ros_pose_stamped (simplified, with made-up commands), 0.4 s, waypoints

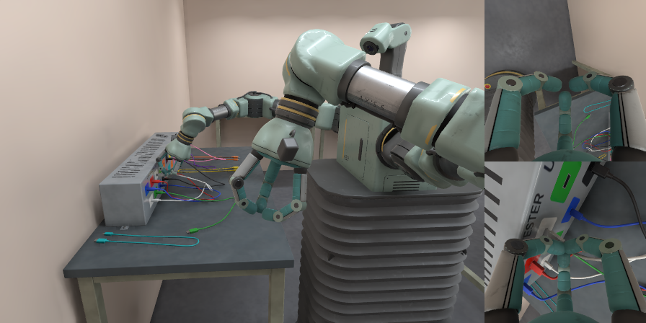R 703 -252 104, 50 -4 -87, -86 5 -50, 0, tips 0 -8 133, 7 1 134, -6 1 134. L 419 410 269, 36 13 -93, 87 32 38, 12, tips 0 14 132, 12 -7 132, -12 -7 133. Base. Camera 459 829 487, -4 -95 -30, -100 4 -2
right_pose: {position: {x: 0.7032, y: -0.2520, z: 0.1042}, orientation: {x: -0.662, y: 0.704, z: -0.192, w: 0.173}}
right_gripper: {position: 0.0000}
right_thumb: {thumb_x: 0.0000, thumb_y: -0.0079, thumb_z: 0.1325}
right_index: {index_x: 0.0067, index_y: 0.0014, index_z: 0.1335}
right_middle: {middle_x: -0.0062, middle_y: 0.0013, middle_z: 0.1338}
left_pose: {position: {x: 0.4189, y: 0.4100, z: 0.2691}, orientation: {x: 0.562, y: 0.805, z: 0.156, w: 0.112}}
left_gripper: {position: 0.0124}
left_thumb: {thumb_x: 0.0000, thumb_y: 0.0144, thumb_z: 0.1325}
left_index: {index_x: 0.0122, index_y: -0.0071, index_z: 0.1325}
left_middle: {middle_x: -0.0121, middle_y: -0.0073, middle_z: 0.1326}
base: {forward: 0.0000, left: 0.0000, turn_left: 0.000}

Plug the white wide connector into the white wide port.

right_pose: {position: {x: 0.7177, y: -0.2522, z: 0.1063}, orientation: {x: -0.657, y: 0.699, z: -0.210, w: 0.191}}
right_gripper: {position: 0.0214}
right_thumb: {thumb_x: 0.0000, thumb_y: 0.0101, thumb_z: 0.1165}
right_index: {index_x: -0.0203, index_y: -0.0116, index_z: 0.1055}
right_middle: {middle_x: 0.0208, middle_y: -0.0116, middle_z: 0.1047}
left_pose: {position: {x: 0.4198, y: 0.4097, z: 0.2688}, orientation: {x: 0.562, y: 0.805, z: 0.156, w: 0.112}}
left_gripper: {position: 0.0127}
left_thumb: {thumb_x: 0.0000, thumb_y: 0.0144, thumb_z: 0.1326}
left_index: {index_x: 0.0122, index_y: -0.0073, index_z: 0.1330}
left_middle: {middle_x: -0.0121, middle_y: -0.0075, middle_z: 0.1331}
base: {forward: 0.0000, left: 0.0000, turn_left: 0.001}
